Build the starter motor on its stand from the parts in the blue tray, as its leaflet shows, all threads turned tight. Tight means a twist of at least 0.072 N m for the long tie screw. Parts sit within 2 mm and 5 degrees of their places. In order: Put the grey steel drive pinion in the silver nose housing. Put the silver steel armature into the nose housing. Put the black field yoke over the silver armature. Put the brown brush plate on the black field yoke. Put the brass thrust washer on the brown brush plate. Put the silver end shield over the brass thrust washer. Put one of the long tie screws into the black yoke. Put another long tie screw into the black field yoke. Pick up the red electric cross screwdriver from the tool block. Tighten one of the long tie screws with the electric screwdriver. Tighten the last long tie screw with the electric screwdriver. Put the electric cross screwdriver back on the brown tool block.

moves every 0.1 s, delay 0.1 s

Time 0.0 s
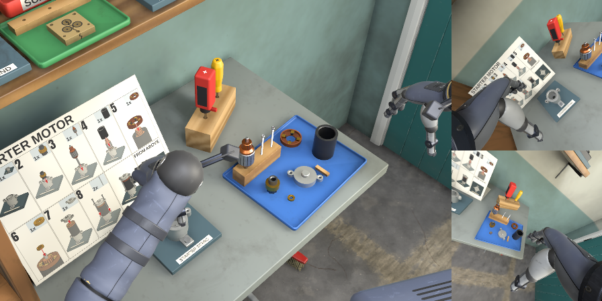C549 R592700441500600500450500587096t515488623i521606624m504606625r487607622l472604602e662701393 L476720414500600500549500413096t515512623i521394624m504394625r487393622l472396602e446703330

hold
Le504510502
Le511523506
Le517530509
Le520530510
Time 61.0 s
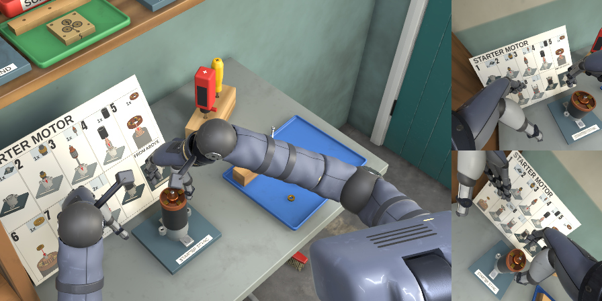C549 R475737434501600501416500554069t515505624i524588625m506589626r490540566l479540560e569721420 L445733412529592527569500427096t515512623i521394624m504394625r487393622l472396602e446745324

Ri499502500m500499500
Rt500496500i497506500m499487496
Rt500490500i494512500m499465480
Rt500486499i493514499m499459462
Rt500487498i494511498m500470458
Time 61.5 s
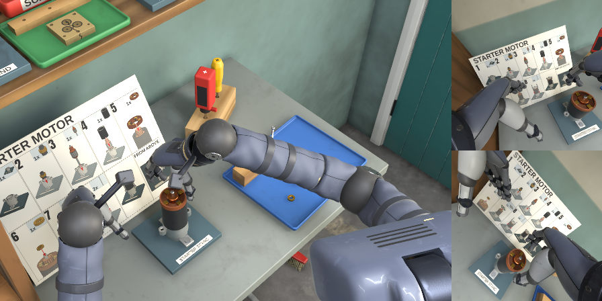C549 R475737434501600501416500554068t515498625i520598626m506564614r490540566l479540560e569721420 L444733412529592527569500427096t515512623i521394624m504394625r487393622l472396602e446745324

Ri498505499m500488472
Ri498502499m501497489
Rm501499494
Rm501500495
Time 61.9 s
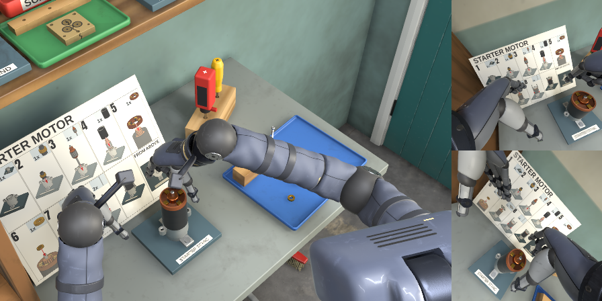C549 R475737434501600501416500554072t515488623i516605624m506544579r490540566l479540560e569721420 L445733412529592527569500427096t515512623i521394624m504394625r487393622l472396602e446745324

hold
hold
R501498500t500502501i500497501
R506493503500502500500t500516502i500485502
R514489506500504501500t500517499i500483499
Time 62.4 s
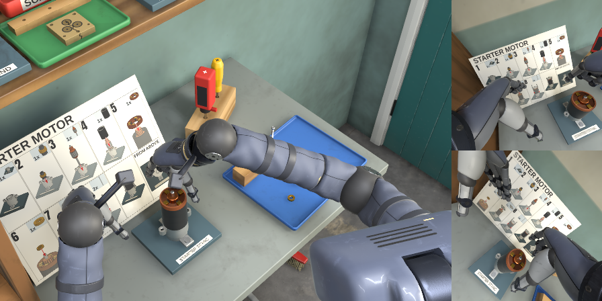C549 R475736434501600501416500554072t515488623i515605624m506544574r490540566l479540560e569721420 L444733412529592527569500427096t515512623i521394624m504394625r487393622l472396602e446745324

R527501510500508501500t500514497i500486496
R539516514500512500500t500509491i500488486
R545525517499514500500t501511484i501489484
R545526518499515500500t501510486i501490488e541515501
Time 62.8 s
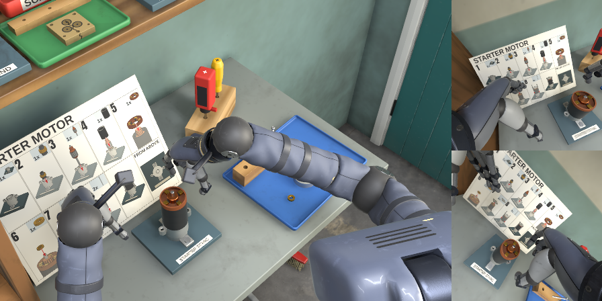C549 R486737438500600501422499563043t515506621i515585620m506544574r490540566l479540560e578723422 L444733412529592527569500427096t515512623i521394624m504394625r487393622l472396602e446745324

R545527518500515499500t501512491i501490495
R545526518500514499500t501511497i501491499
R545526517500514500500t500503499i500498499m500500499r500500499
R545526517500514500500t500500499i500497499m500499500r500501500
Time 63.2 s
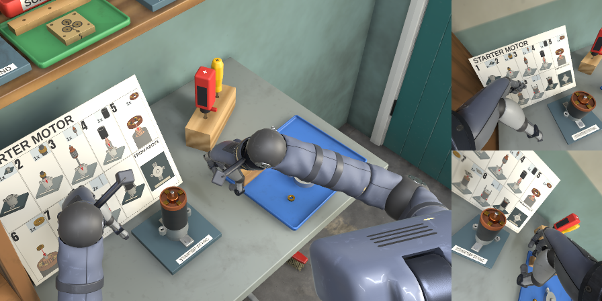C549 R505749446500600501437500578022t516520607i517571608m506544574r490540566l479540560e596730421 L444733412529592527569500427096t515512623i521394624m504394625r487393622l472396602e446745324

R545526517500514500500t500500499i500499500r500501500
R545526518499514500500
R545526518499514500500t501504500
R544526517500514500500t500501500i500498499r500499500e534502490
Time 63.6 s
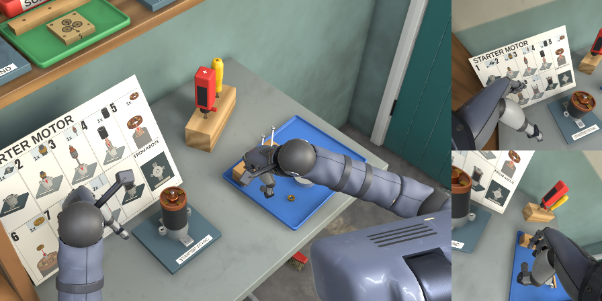C549 R524760454500600500455500589019t516522606i517569608m506543574r490541566l479540560e612735417 L445733412529592527569500427096t515512623i521394624m504394625r487393622l472396602e446745324

R542527516500514499500t501503499i501495498m500500498r500500498l500500498
R537528514500512499500t500499500i500499500m500501500r500499500l500499500
R524526509500508500500t500502500i500498500m500501499r500500499l500500499
R511521504t500500501i499503501m500500501r500500501l500500501
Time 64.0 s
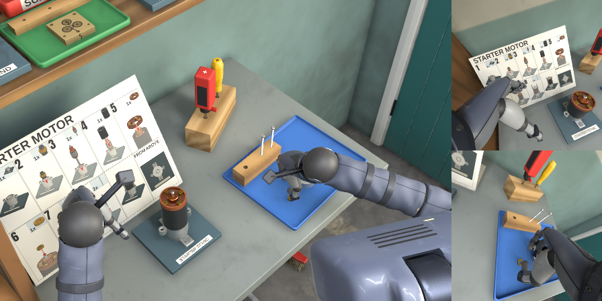C549 R542771460500600500474500596015t517525606i518566606m506543573r490540565l478539559e625736412 L445733412529592527569500427096t515512623i521394624m504394625r487393622l472396602e446745324

R502512501
hold
hold
R500500500
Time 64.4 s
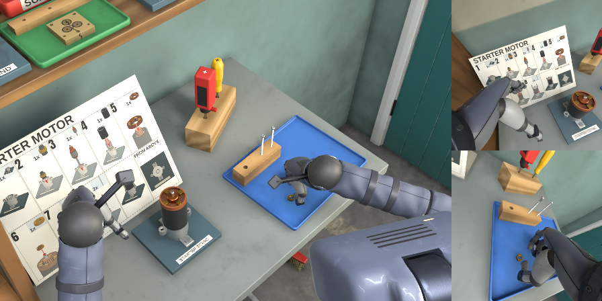C549 R545777462500600500476500597016t517525606i517569607m506543574r490540566l478539559e627737410 L444733412529592527569500427096t515512623i521394624m504394625r487393622l472396602e446745324

hold
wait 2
R500509499
R500518499
R500520500500501499500
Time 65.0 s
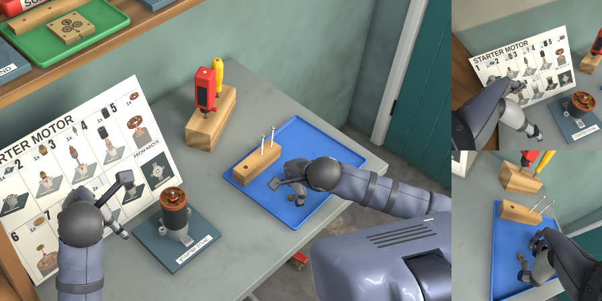C549 R545780461500600500476500597016t517525606i517569607m506543574r490540566l478539560e627738410 L445733412529592527569500427096t515512623i521394624m504394625r487393622l472396602e446745324

R500515500
R500509500
hold
hold
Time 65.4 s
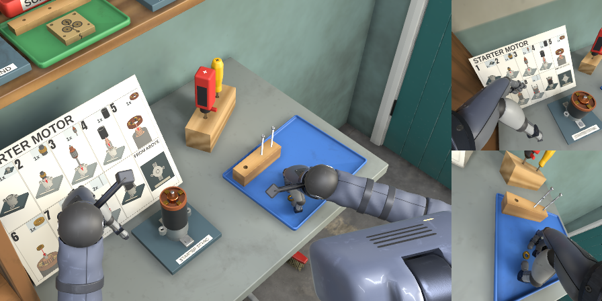C549 R545785462500600500477500597016t517525606i517568607m506543574r490540566l478539560e626740408 L445733412528592527569500427096t515512623i521394624m504394625r487393622l472396602e446745324

hold
Rt500504500i500497501
Rt500505500i500496501
hold
Ri501496501
Rt501502500i501495500
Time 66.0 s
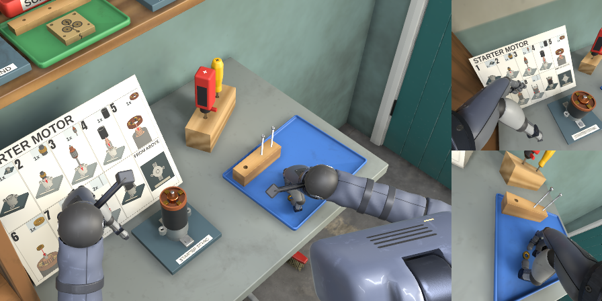C549 R545785462500600500477500597010t517529606i518565607m506543574r490540566l478539560e626740408 L445733412528592527569500427096t515512623i521394624m504394625r487393622l472396602e446745324

hold
Rt500502500i500495500
Rt500503500i500496501
Rt500499500i500499500
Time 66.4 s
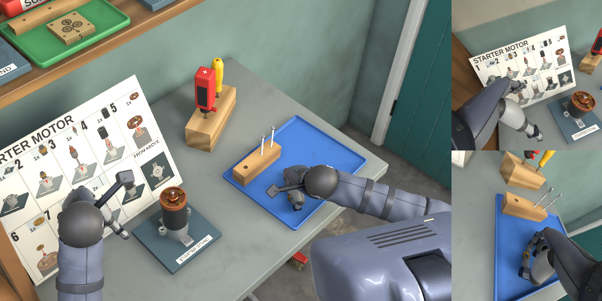C549 R545785462500600500477500597006t517531606i518560607m506543574r490540566l478539560e626740408 L445733412528592527569500427096t515512623i521394624m504394625r487393622l472396602e446745324

Rt500502498i500498498m500500498r500500498l501500498
Rm500500497r500500497
Rt501504499i501496499m500500497l501500497
Rm500500497r500500497
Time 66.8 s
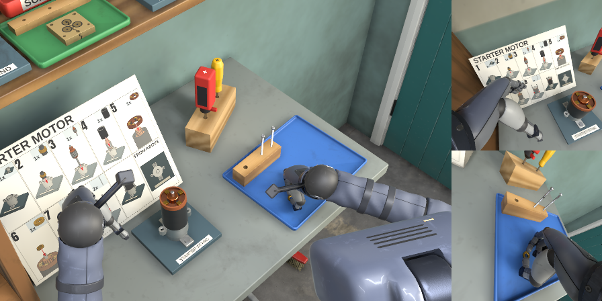C549 R545785462500600500477500597005t517532606i518560607m507543572r490540564l479539558e626740408 L445733412528592527569500427096t515512623i521394624m504394625r487393622l472396602e446745324

Rm500500497r500500497l500500498
Rt500503499m500500497l500500498
Rm500500497r500500497l500500498
R500498500
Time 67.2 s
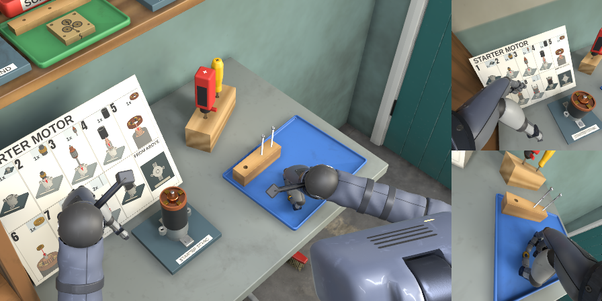C549 R545785462500600500477500597005t518532606i519560608m507543568r490540561l479540555e626740408 L445733412528592527569500427096t515512623i521394624m504394625r487393622l472396602e446745324

R500494500m500500497r500501498l500501498
R500491500
R500487499
R495479498500498500500i500496498m500501499r499501499l500501499
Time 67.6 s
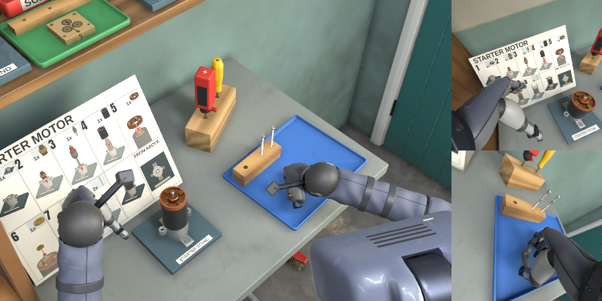C549 R545782461501600500477500597005t518532607i519560608m507543565r491541559l479540553e626740409 L445733412529592527569500427096t515512623i521394624m504394625r487393622l472396602e446745324

R487472495500496500500
R474471490500492500500e484493512
R462473486500489500500e475494513
R456474484500488500500
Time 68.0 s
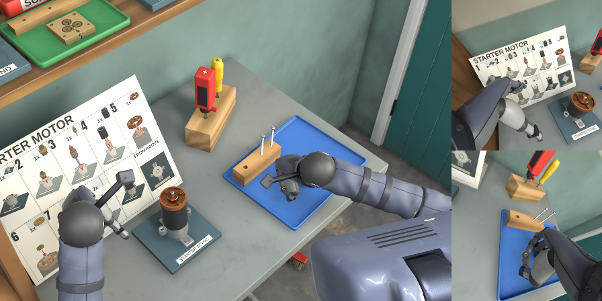C549 R537771458500600500469500595005t518532607i518560608m507544564r490542558l478541552e623737412 L445733412528592527569500427096t515512623i521394624m504394625r487393622l472396602e446745324

R455474483500487500500
R456475483500487500500
R457475483500487501500
R457475483500488501500
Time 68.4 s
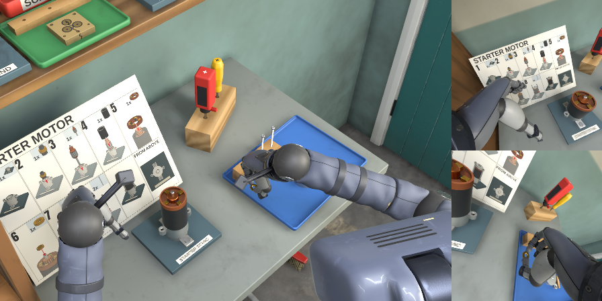C549 R518760451501600500452500588005t518532607i518560608m507544564r490542558l478541552e608735417 L444733412528592527569500427096t515512623i521394624m504394625r487393622l472396602e446745324

R456474483500488500500
R456474483500487500500
R456474483500487501500e463484506
R456475483500487501500
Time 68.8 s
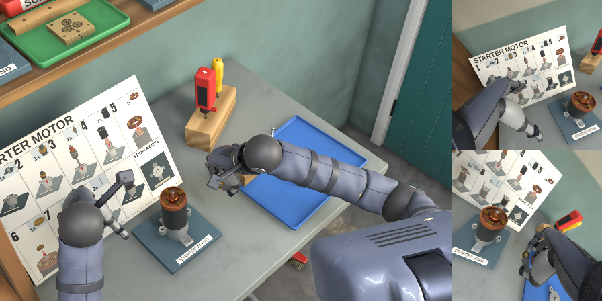C549 R499749444500600500436500577005t518532607i518560608m507544564r490542558l478541552e592732420 L444733412528592527569500427096t515512623i521394624m504394625r487393622l472396602e446745324

R457475483500488500500
R458477484500488500500
R461481485500489501500
R473495489500492501500
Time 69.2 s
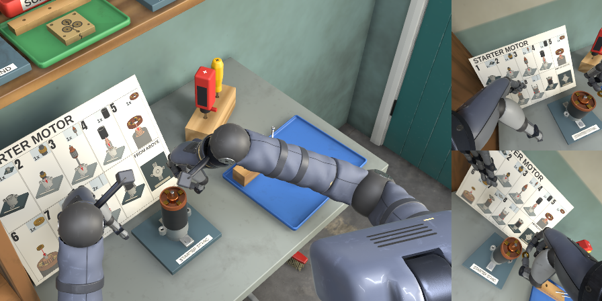C549 R481739437500600500423500564005t518532607i518560608m507544564r490542558l478541552e576724421 L444733412528592527569500427096t515512623i521394624m504394625r487393622l472396602e446745324

R487508494500496501500
R496510499
hold
hold
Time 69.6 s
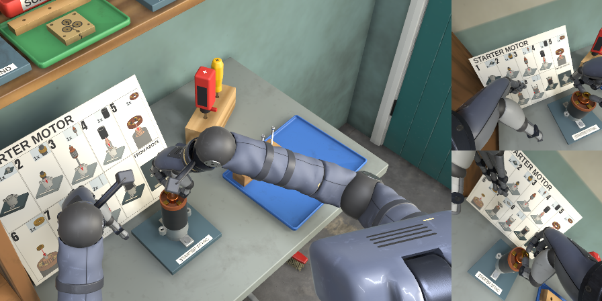C549 R475741435500600500420500560005t518532607i518560608m507544564r490542558l478541552e570723419 L445733412528592527569500427096t515512623i521394624m504394625r487393622l472396602e446745324

hold
hold
R501500500
hold
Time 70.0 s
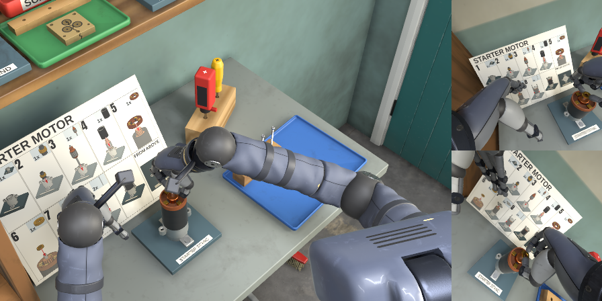C549 R475741435499600500420499560005t518532607i518560608m507544564r490542558l478541552e570723419 L444733412529592527569500427096t515512623i521394624m504394625r487393622l472396602e446745324

hold
hold
R500500500501500498500
R500501500501500497500
R500502499501500497500
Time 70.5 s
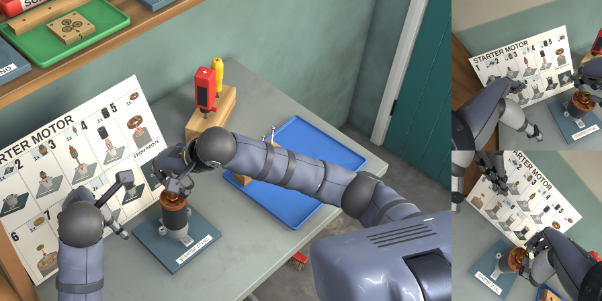C549 R476741435500600501420500560005t518532607i518560608m507544564r490542558l478541552e570723419 L445733412529592527569500427096t515512623i521394624m504394625r487393622l472396602e446745324

R500504499501500497500
R500506500
R500508500
R501509500
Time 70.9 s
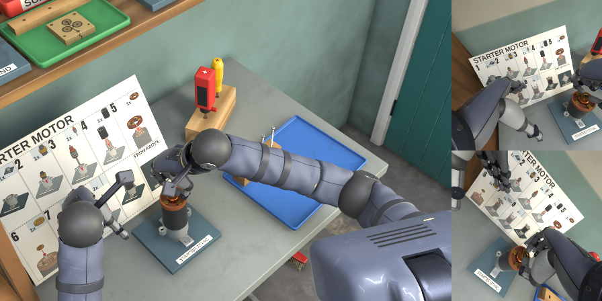C549 R476743435504600502420502560005t518532607i518560608m507544564r490542558l478541552e569723419 L444733412529592527569500427096t515512623i521394624m504394625r487393622l472396602e446745324

R501509500
hold
hold
R500500500
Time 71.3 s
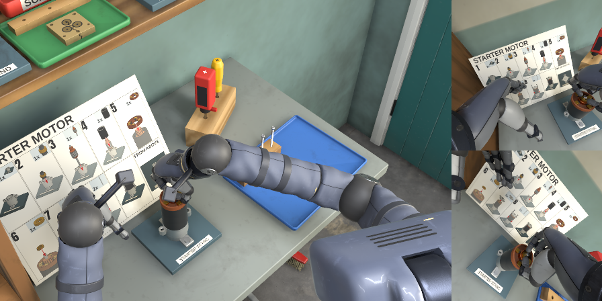C549 R476746435504600502420502560005t518532607i518560608m507544564r490542558l478541552e569725418 L444733412529592527569500427096t515512623i521394624m504394625r487393622l472396602e446745324

hold
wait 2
Rt500501499i501498498
Rt499500500i500499500
Rt500498500i500502500
